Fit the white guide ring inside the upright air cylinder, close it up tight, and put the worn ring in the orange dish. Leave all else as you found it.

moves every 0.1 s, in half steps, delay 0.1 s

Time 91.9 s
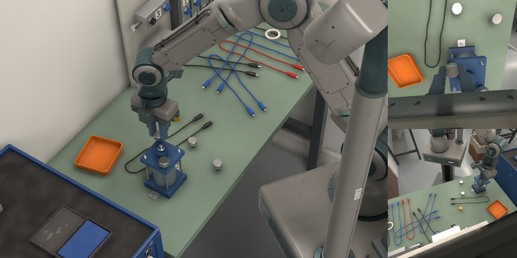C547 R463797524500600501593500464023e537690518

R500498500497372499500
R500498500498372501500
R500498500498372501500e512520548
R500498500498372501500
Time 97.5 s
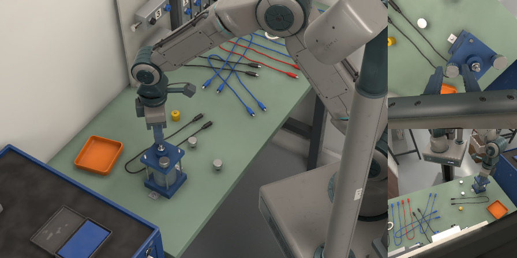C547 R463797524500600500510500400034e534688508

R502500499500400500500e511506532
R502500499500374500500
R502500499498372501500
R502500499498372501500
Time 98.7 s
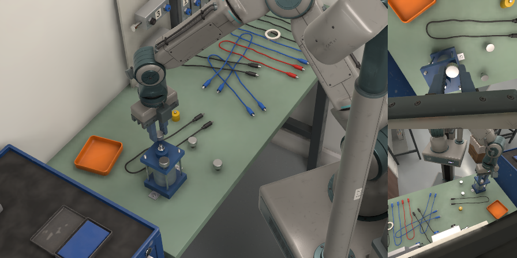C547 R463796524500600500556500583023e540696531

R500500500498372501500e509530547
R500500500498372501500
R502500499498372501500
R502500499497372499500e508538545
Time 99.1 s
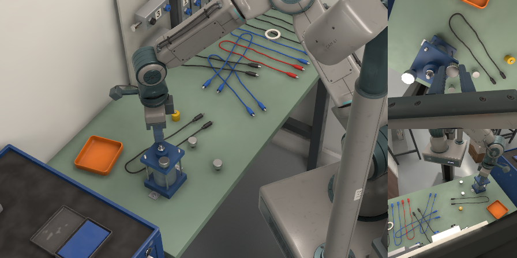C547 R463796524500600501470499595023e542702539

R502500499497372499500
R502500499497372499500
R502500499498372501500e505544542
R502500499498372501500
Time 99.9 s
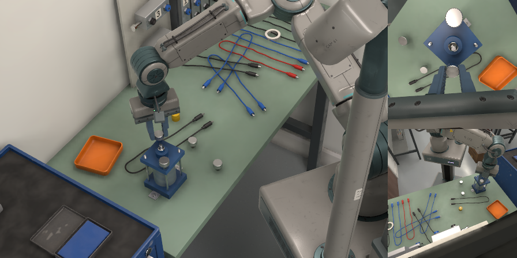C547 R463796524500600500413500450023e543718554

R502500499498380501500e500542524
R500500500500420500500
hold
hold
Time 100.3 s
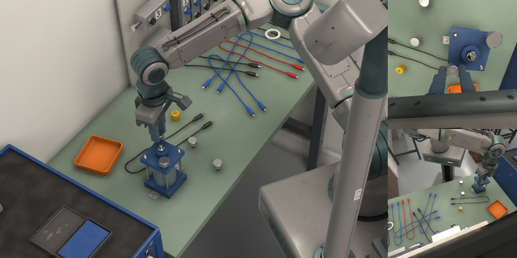C547 R463796524500600501465501406023e543724557

hold
R502500499500544500511
R502500499500590500500e503474488
R500500500500614500500
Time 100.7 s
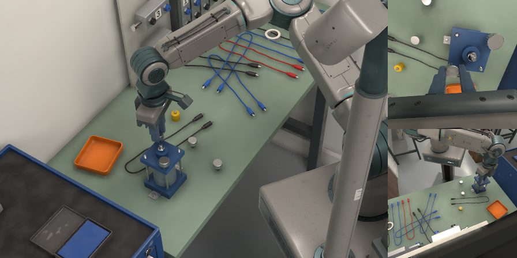C547 R463796524500600500448500415034e543721556

R500500500499616498500
R500500500500616500500
R500498500500616500500e499464474
R500498500500616500500
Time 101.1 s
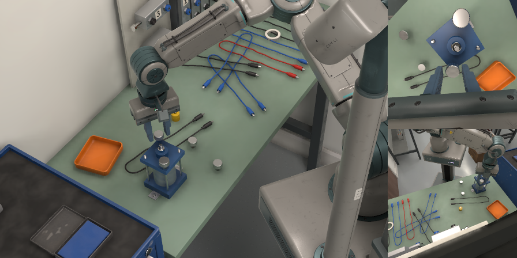C547 R463797524500600500402500479034e543713551

R500500500500616500500
R500500500502616499500e495464467
R502500499502616499500
R501500502499618498500
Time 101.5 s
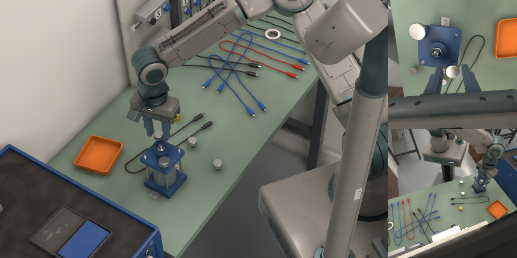C547 R463797524500600500417500556034e542706544

R500498500500616500500e494468465
R500498500500616500500
R502500499502616499500
R500500500501616497500
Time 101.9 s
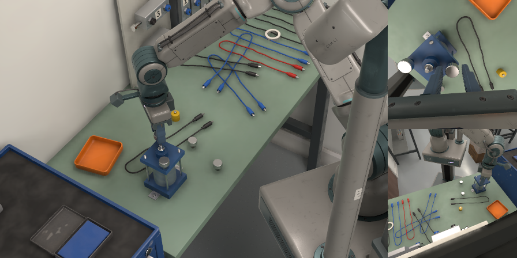C547 R463797524500600500485500599034e541699536

R499500498500616500500e492478464
R500500500500616500500
R503500501500616500500
R500498500502616499500
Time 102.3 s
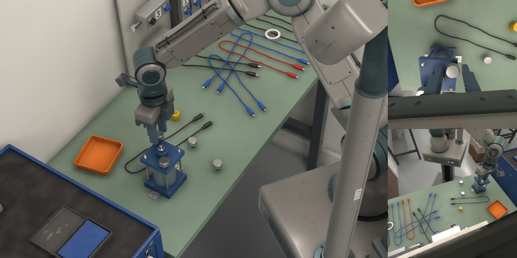C547 R463797524500600500553500585034e540696530

R500500500502608499500
R500498500500570500500e496492482
R500500500500530500500
R501500502
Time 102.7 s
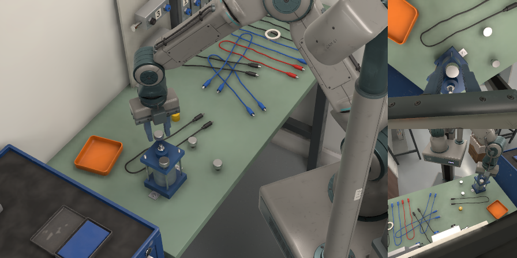C547 R463796524500600500596500529034e538693523

hold
hold
R501500502498454501466
R500500500498408501500
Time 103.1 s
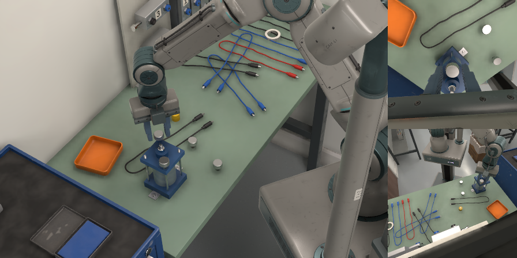C547 R463796524500600500595500530033e538693524

R500500500498384501500
R500500500500384500500e511522541
R500500500498384501500
R500500500498384501500
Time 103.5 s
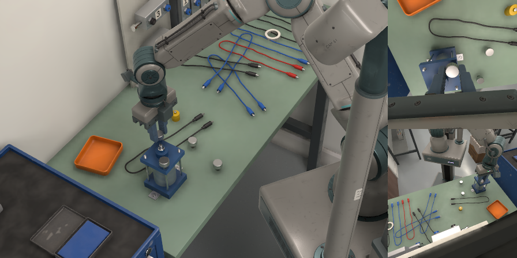C547 R463796524501600500546500589023e540697532

R500500500498384501500
R500500500498384501500e510530544
R500500500498384501500
R500500500498384501500
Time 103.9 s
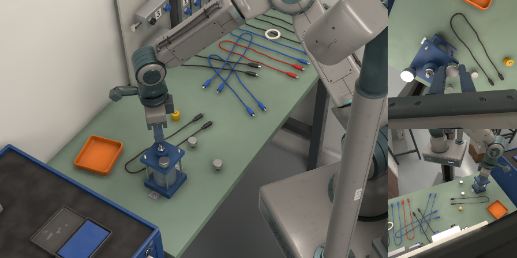C547 R463796524501600501467500595023e542703540

R500500500496384502500
R500500500496384502500e506540541
R500500500498384501500
R500500500498384501500
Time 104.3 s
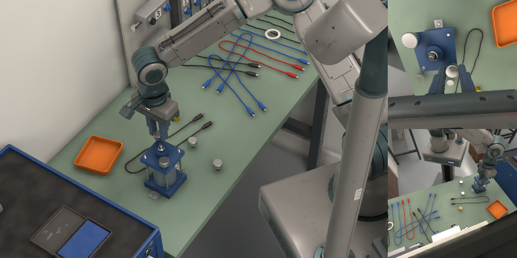C547 R463796524500600500409500541023e543710547

R501500497500384500500e502540532
R501498497500384500500
R500496500500384500500
R500496500498384501500e501538526
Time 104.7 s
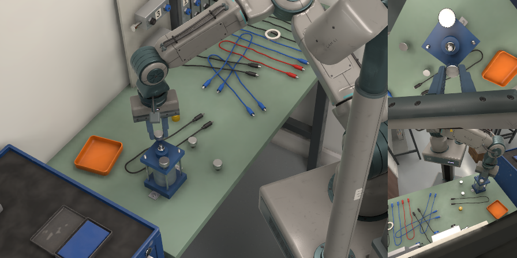C547 R463796524500600500407500462023e543717553

R502496499498384501500
R500498500500390500500e500538522
R500498500500428500500
R500500500500470500500
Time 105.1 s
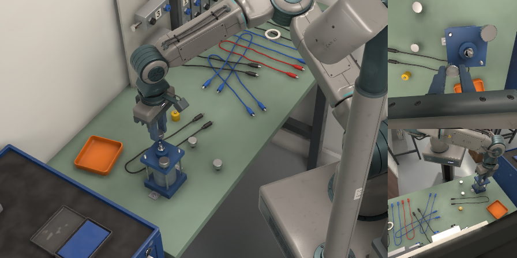C547 R463796524500600500460500408023e543724557

hold
hold
hold
R499478503500522500500
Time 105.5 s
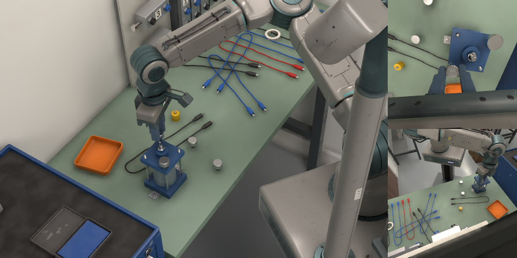C547 R463796524500600500465500406023e543724558

R497458508500548500500
R490456525500570500500
R482476542500580500500e500480487
R475504554500594500500e491494491
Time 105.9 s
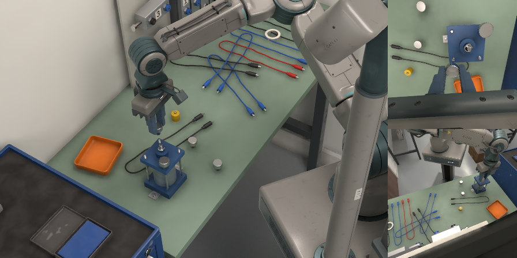C547 R462789527500600500435500424023e544718555

R474526557502602499500e485502492
R477542553502608499500e481504493
R477550551500608500500
R481556544500610500500
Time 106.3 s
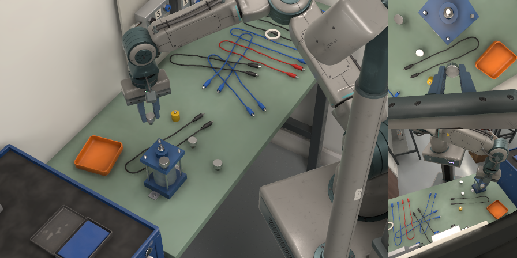C547 R457793537500600500403500476023e542719553

R481560540502610499500
R484562536502610499500e475518494
R485566534502608499500e477524498
R490572529500608500500
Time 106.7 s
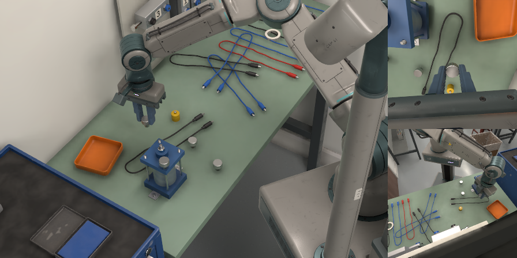C547 R453807546500600500419500559023e535723552

R490574520500604500500
R495568513502584499500
R499558507502558499500
R501542502500530500500
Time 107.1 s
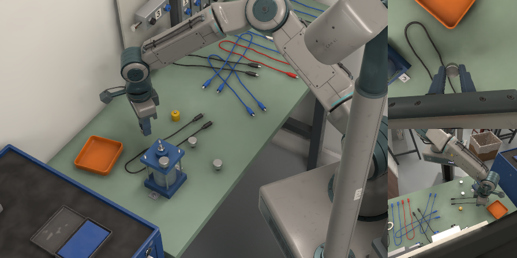C547 R451822550501600500471500596023e530727550

R500526500
hold
hold
R500504500500500500516
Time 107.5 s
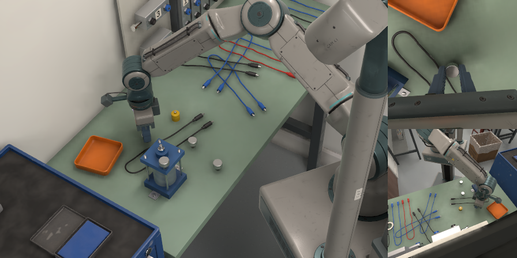C547 R451826550500600500479500598023e529728550

hold
hold
hold
R500496500
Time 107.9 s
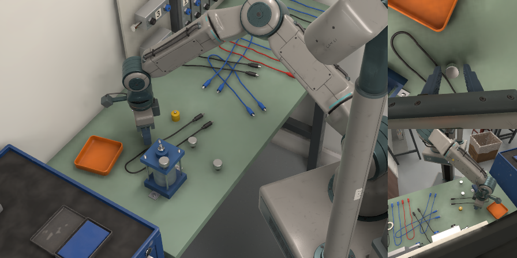C547 R451826550500600500479500598039e529728550

R500476496500508500500e509488500
R504452489500522500500
R509424473500554500500
R516408455500584500500
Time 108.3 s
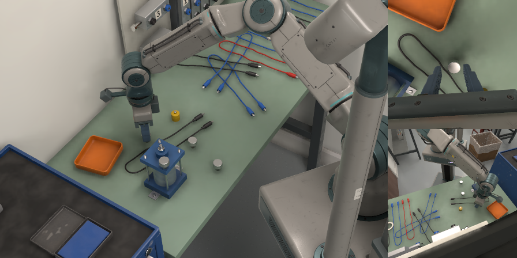C547 R452818548500600500497500600039e531722549

R519396442502606499500
R521394437501616497500e524404433
R520396435499620498500e526412428
R522400434500622500500e528416425
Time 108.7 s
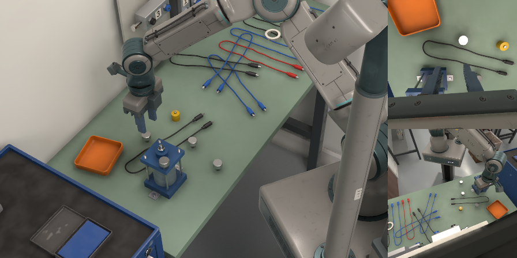C547 R456797536500600500568500573039e536702535

R524404429500622500500e529420417
R525408426499620498500e530428415
R525418422499616498500e530438415
R527432421499610498500e530446419
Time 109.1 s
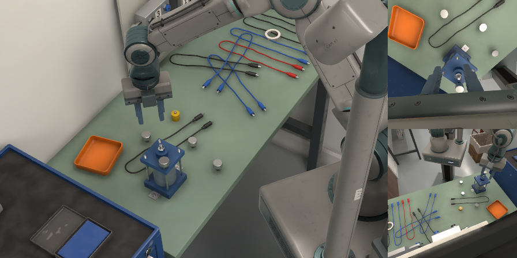C547 R461779521500600500600500499039e542687518

R526458424499596498500e524460433
R524488433500582500500e515474448
R517526448502574499500
R513554458502574499500
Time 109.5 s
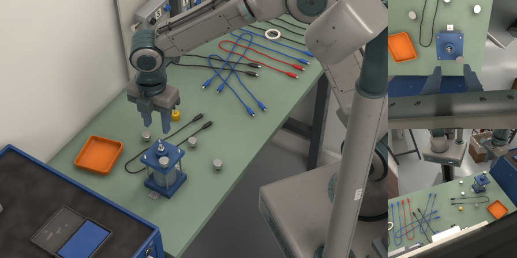C547 R466775507500600500581500441039e546681507

R509584472499582498500
R506600484500586500500
R504590494500566500500
R503566496500536500500
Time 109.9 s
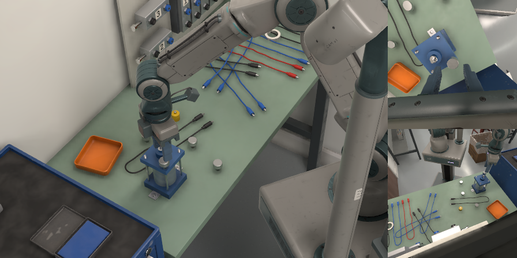C547 R467793503500600500539500408039e539684504

R502536499
hold
R500500500501500502500
hold
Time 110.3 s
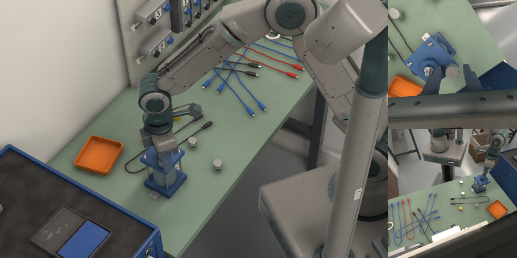C547 R467798503500600500534500406039e537685505

R500498500500500500500
R498500501500474500461
R500500500500426500500
R500500500498388501500
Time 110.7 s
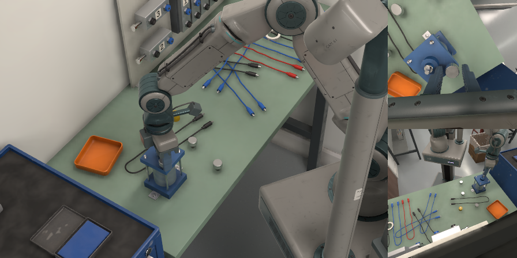C547 R467797503500600500553500415024e537686506

R502500499498372501500
R502498499498372501500
R502498499500372500500e505514544
R502498499500372500500
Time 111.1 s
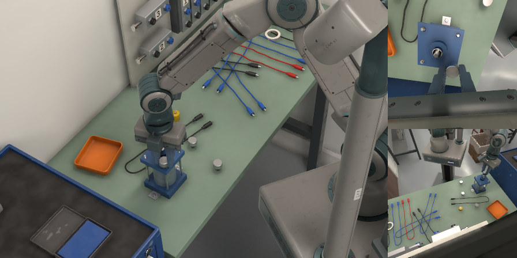C547 R467797503500600500599500488024e538688513

R500498500498372501500
R500498500497372499500
R500498500497372499500e504526551
R500498500498372501500
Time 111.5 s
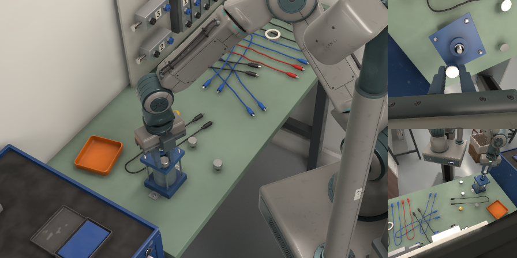C547 R467797503500600500571500570024e538692523

R500498500498372501500e505530553
R500498500498372501500
R500498500498372501500e503536554
R502498499498372501500
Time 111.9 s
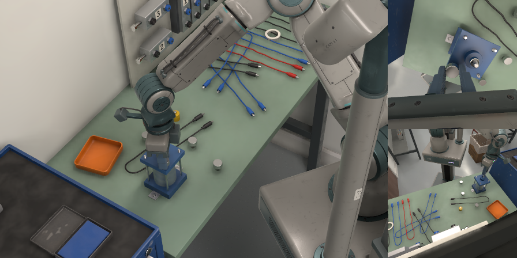C547 R467797503500600501490499599024e539698532

R500498500498372501500
R502498499497372499500e502546550
R500498500497372499500
R500498500497372499500
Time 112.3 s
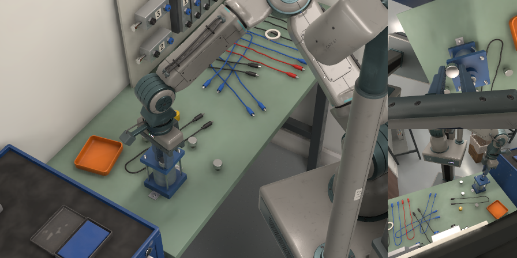C547 R467797503500600501416500554024e539707542

R500498500497372499500e496550542
R500498500497372499500
R500498500497372499500e496552537
R500498500498372501500
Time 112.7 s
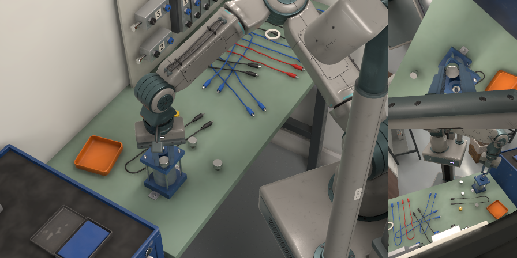C547 R467797503500600500405500468024e538716549

R500498500498372501500e496548529
R500498500498370501500
R500498500498370501500e495546522
R500498500498398501500
